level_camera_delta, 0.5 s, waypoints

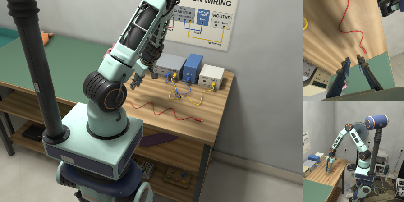R -61 822 1168, -30 91 27, -62 3 -78, 27. Base. Camera 917, 1 62 78, 100 -2 0

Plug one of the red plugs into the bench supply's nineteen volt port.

R452526478499467500501 B500499500
